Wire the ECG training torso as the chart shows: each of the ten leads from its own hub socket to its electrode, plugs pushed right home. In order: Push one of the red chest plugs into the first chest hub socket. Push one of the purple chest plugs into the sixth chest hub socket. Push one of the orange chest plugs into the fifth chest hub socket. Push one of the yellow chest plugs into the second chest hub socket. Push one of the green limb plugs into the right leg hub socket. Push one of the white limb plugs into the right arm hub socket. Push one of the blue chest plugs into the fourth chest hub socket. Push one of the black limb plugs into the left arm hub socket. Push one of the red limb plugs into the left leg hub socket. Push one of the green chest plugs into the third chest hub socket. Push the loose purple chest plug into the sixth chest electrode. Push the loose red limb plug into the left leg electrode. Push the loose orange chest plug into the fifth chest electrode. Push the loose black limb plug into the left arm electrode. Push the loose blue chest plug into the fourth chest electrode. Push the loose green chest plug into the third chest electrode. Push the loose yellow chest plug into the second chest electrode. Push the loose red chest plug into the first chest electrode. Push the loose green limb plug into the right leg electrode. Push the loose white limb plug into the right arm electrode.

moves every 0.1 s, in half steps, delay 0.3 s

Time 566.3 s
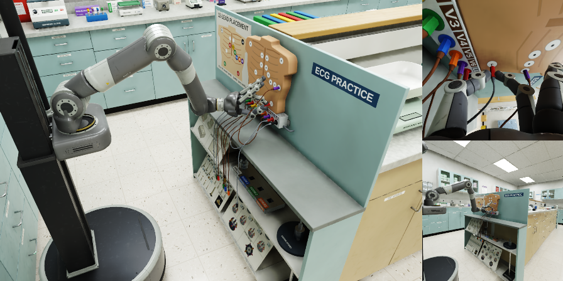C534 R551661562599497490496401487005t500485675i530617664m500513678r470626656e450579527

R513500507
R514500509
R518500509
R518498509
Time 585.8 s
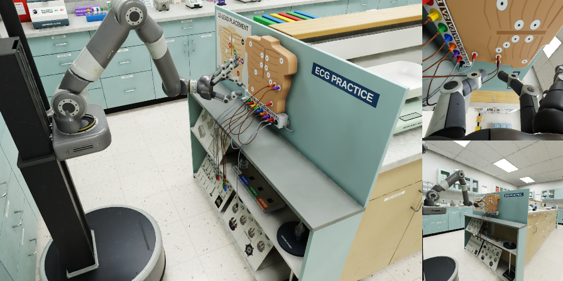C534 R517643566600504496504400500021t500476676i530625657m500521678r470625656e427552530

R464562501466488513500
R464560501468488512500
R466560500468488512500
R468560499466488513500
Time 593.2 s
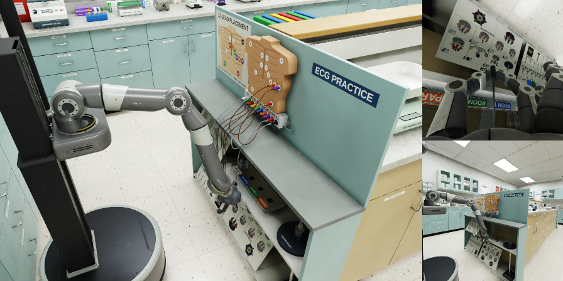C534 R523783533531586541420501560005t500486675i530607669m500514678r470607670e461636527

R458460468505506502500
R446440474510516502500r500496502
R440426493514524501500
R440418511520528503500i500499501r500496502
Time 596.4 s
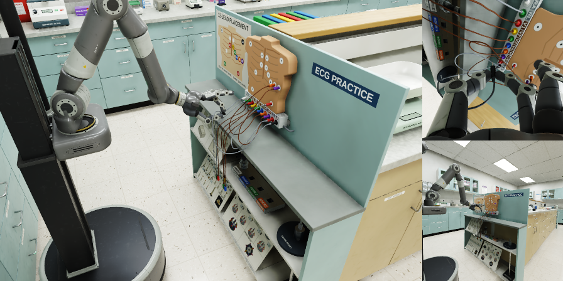C534 R504660556590540515533413536005t500486675i530594676m500514678r470596676e412540520

R519408497526520480500
R520408496525520478500
R525406496523520479500
R529408496524520481500
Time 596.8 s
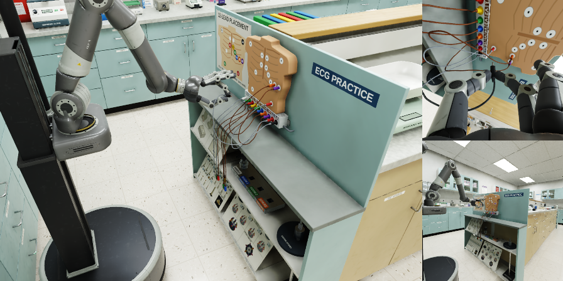C534 R509639554597525507524404514005t500486675i530594676m500514678r470596676e402535519

R545420495521518484500
R562436492518514486500
R575458492512510489500
R582474493507506492500
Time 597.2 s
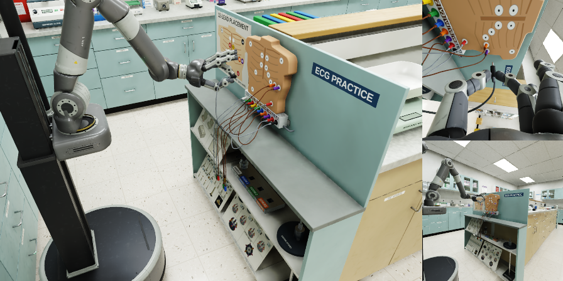C534 R515618553599510496510401492005t500486675i530594676m500514678r470596676e397534520

R582484493504504495500
R582490493504502498500e553524493
R577496496
R571500497501500497500
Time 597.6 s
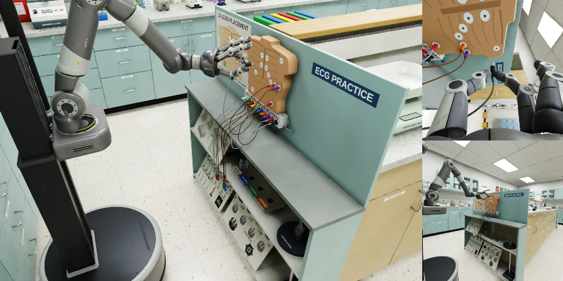C534 R532609551599504489502401483005t500486675i530594676m500514678r470596676e406537520

R554500503
R539500509500498500500
R519500506
R505500502
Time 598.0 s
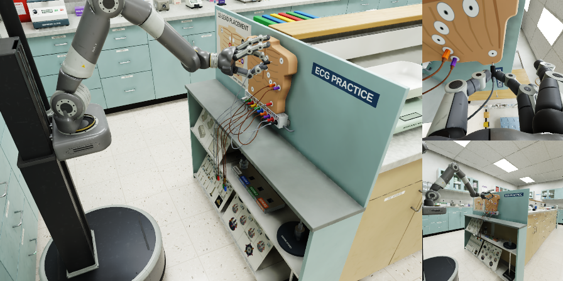C534 R548608550599503487501402482005t500486675i530594676m500514678r470596676e416543520

hold
hold
hold
Rt500527486i500508496m500458475r500509495
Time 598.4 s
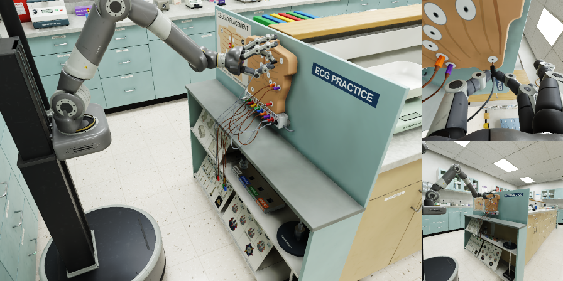C534 R552608551599503488501402482005t500486675i530594676m500514678r470596676e418544520

Ri500517491r500517490
Ri500517490r500516490
Ri500516489r500516489
Ri500515488r500515489
Rr500512491
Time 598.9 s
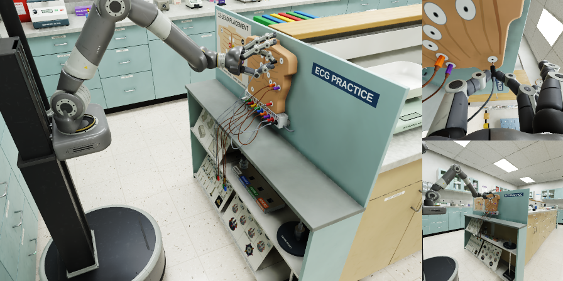C534 R552608551599503488501402482005t500486675i530608669m500514678r470610668e418544520

Ri500507495r500507494
hold
hold
R501500502
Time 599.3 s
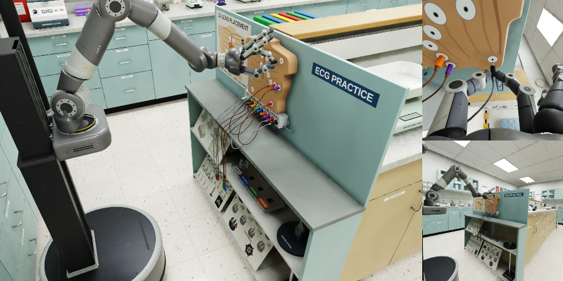C534 R552608551599503488501402482005t500486675i530623658m500514678r470625657e418544520

R504502503501500497500
R508502503502500495500
R508502503503502494500
R508500503
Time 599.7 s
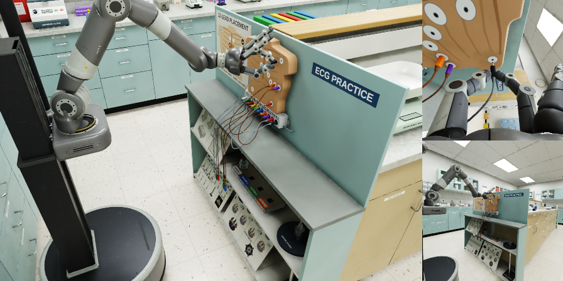C534 R553608552599502488500402481005t500486675i530624657m500514678r470625657e419544520

R509500504
R509500504
R509500504
R507500505
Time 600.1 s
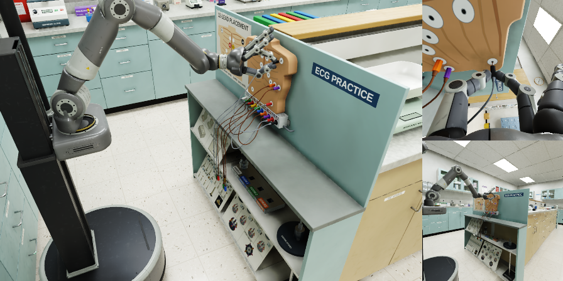C534 R555608552599500487497402480005t500486675i530624657m500514678r470625657e421546521

R506500503
hold
hold
hold
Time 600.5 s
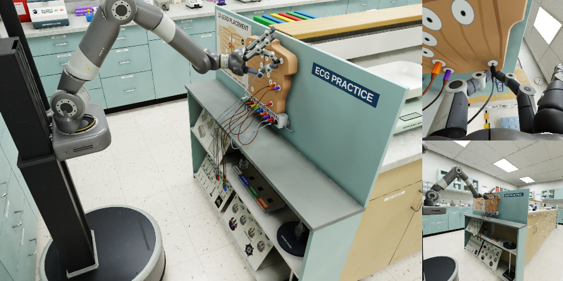C534 R556609553599500487497402480005t500486675i530624657m500514678r470625657e422546521

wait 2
R506500503
R510500506
R513500507
R515500508
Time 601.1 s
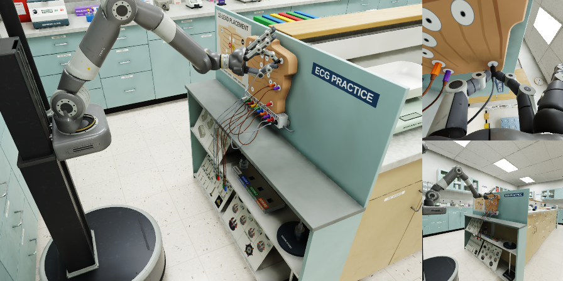C534 R556609553599500487497402480005t500486675i530624657m500514678r470625657e422547521

R518500509
R521500509
R518500509
hold
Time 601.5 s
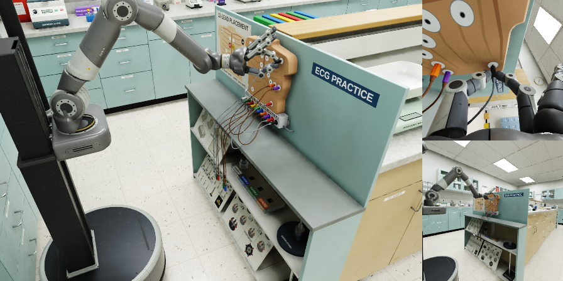C534 R557608553599500487497402480005t500487675i530624657m500515678r470625657e423547522

hold
R512500505t500520491i500502498m500467483
R509500504t500507498i500501499m500488496r500501499
R506502503t500499500i500499500m500500501r500501500
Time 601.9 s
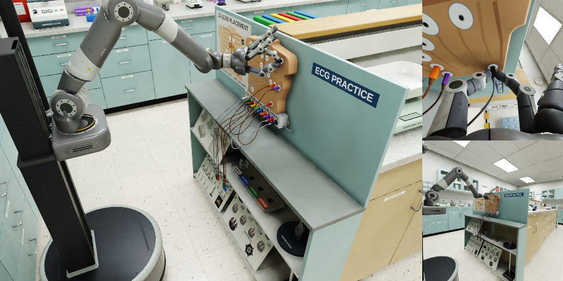C534 R558608554599500487497402480005t500487675i530625657m500515678r470625657e424548522

R501500502t500498500i500499501m500501500r500501500
R486500503t500497500m500502500
R459500504t500496500m500503499
R428502509496498500500t500493500m500504499
R407506513491496500500m500503499r500505496
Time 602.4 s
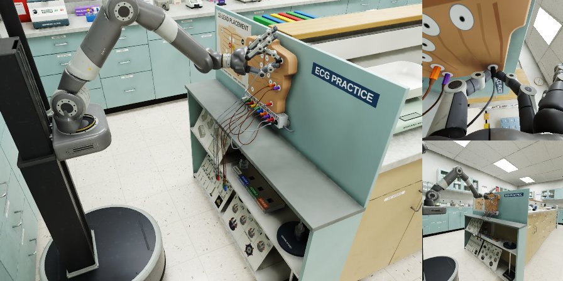C534 R557609554599500487497402480011t500484675i530625657m500519679r470623658e423547522

R397512515488496502500t500495501r500505496
R394518517483496502500
R398530520481494503500e465482502
R406546522480492504500i500501499
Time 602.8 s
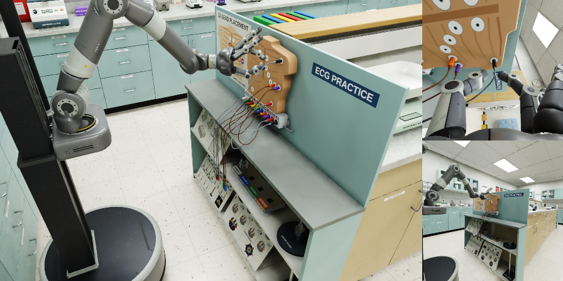C534 R538610557600500491499401486020t500478675i530624657m500522678r470622660e412540522

R422566523473490505500
R437582526469488505500
R449592527469486505500
R452596525468486503500
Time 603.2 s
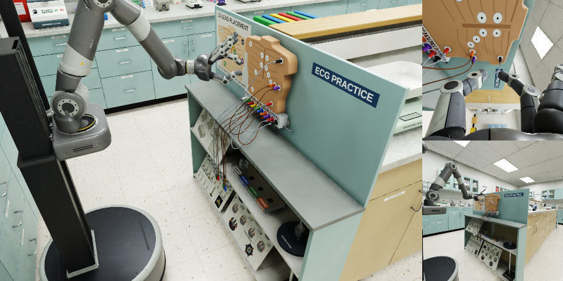C534 R517620562600502497502400503022t500477676i530625657m500522678r470624657e407538524

R452596525466484504500
R454596529467484506500e553544531
R453594527467484506500e553548531
R453594527467484506500
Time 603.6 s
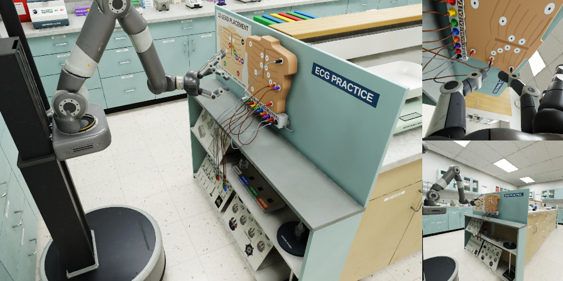C534 R506641568600505508503404528022t500477676i530625657m500522678r470624657e418545531

R453594527467484506500
R453594527467484506500
R455594526470486507500
R455592526470486507500e535562545
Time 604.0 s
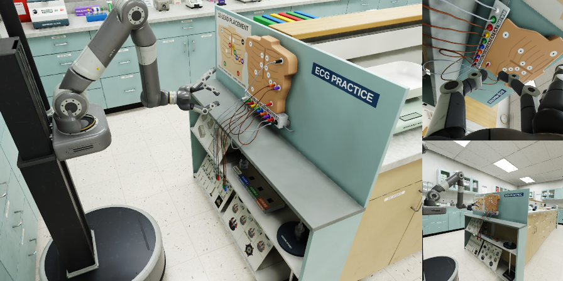C534 R495662574598513518502415552022t500477676i530625656m500522678r470624657e429557540

R458590524468482508500e529560539
R466586520470480507500e522554534
R475576513472478508500e517542523
R485566506473476509500e512526510
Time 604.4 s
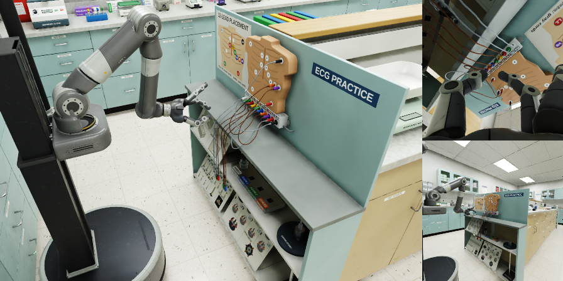C534 R485683580594523525498430571022t500477676i530625656m500522678r470624657e436571550

R494558501473474509500e509514500
R497554499473472509500
R501550497476472510500
R501548497476472510500
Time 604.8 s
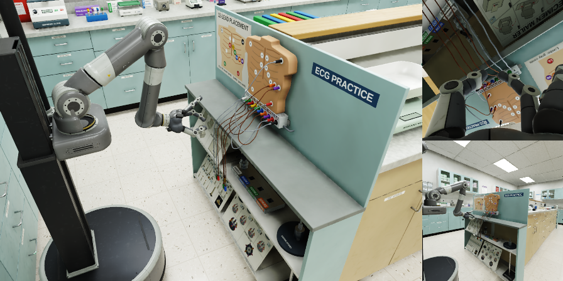C534 R481699583587534535487447584022t500477676i530625656m500522678r470624657e440579554

R501548497476474510500
R499548498476474510500
R499548498474472511500
R501548497474472511500
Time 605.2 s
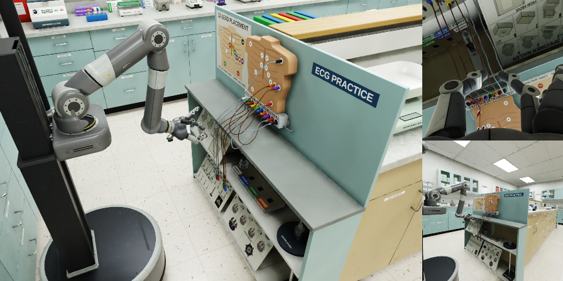C534 R481710582576546545471462588022t500477676i530625656m500522678r470624657e440580555

R502548499476474510500
R500548500476474510500
R502548499474474511500
R502548499474474511500
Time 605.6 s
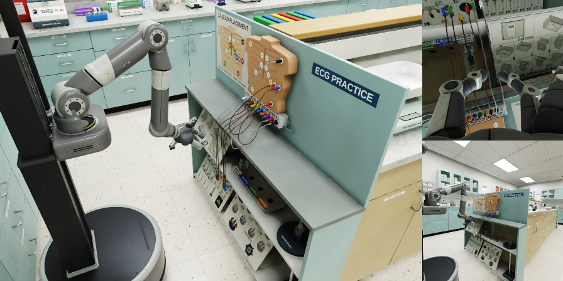C534 R481722582563560550455476586022t500477676i530625656m500522678r470624657e439582558

R503552501475474509500
R503556501475474509500
R507566501475472509500
R513576500477472508500
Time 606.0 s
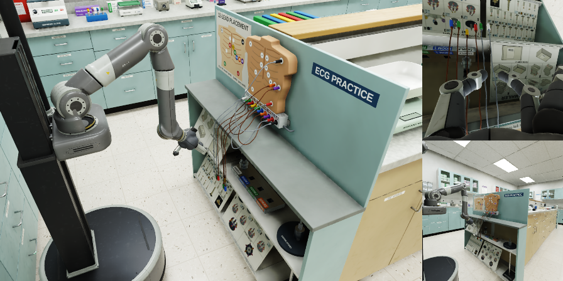C534 R481735583546575548437490577022t500477676i530625656m500522678r470624657e438585562

R521586498480474504500
R524588499483476502500
R520574499488480499500
R517550498493488499500
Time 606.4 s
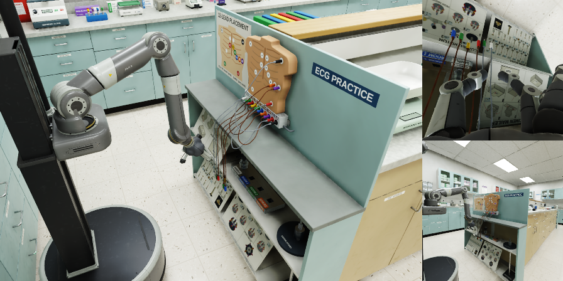C534 R484751582535583543424498564022t500477676i530625656m500522678r470624657e440597567

R508524498496494500500
hold
hold
hold
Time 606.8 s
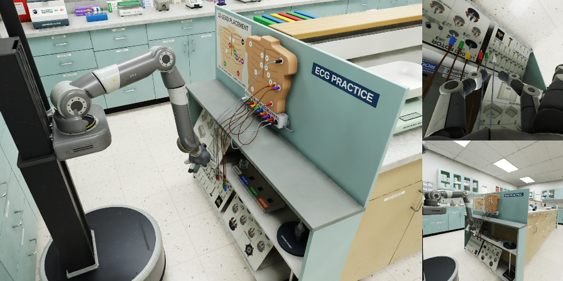C534 R487763582530586541417502556022t500477676i530625656m500522678r470624657e443608568

hold
R507510487
R516520471498500501500
R529532451496500500500
R536540436494500501500
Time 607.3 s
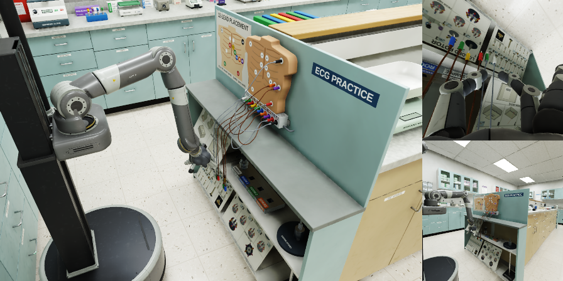C534 R487763582530586541417502556022t500477676i530625656m500522678r470624657e443609567

R539546428494502501500
R542546426494502501500
R540542434494500501500
R536536447494500501500
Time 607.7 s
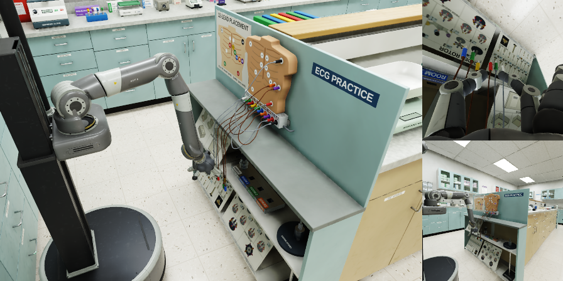C534 R495772568530588537417504556022t500477676i530625656m500522678r470624657e449618560

R531526477
R528518506
R527510522
R523506526
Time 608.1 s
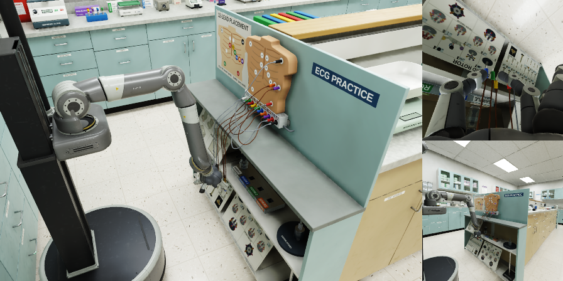C534 R502780557529590534417505556022t500477676i530625656m500522678r470624657e453626553

R519504528
R517504523
R509502513
hold
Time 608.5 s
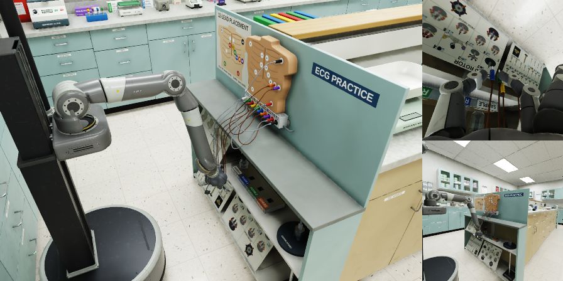C534 R508782562529590534417505556022t500477676i530625656m500522678r470624657e453629554

hold
hold
hold
hold
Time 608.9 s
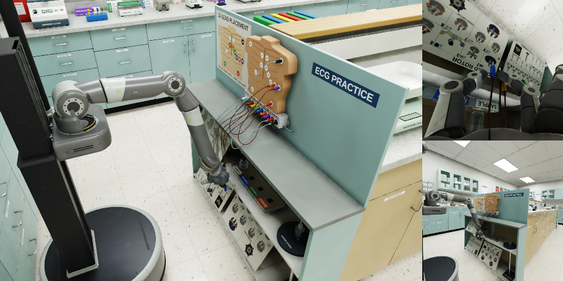C534 R510783564529590534417506556022t500477676i530625656m500522678r470624657e453630554

hold
hold
R499502498503500496500t500505500m500496501
R499502498508500494500
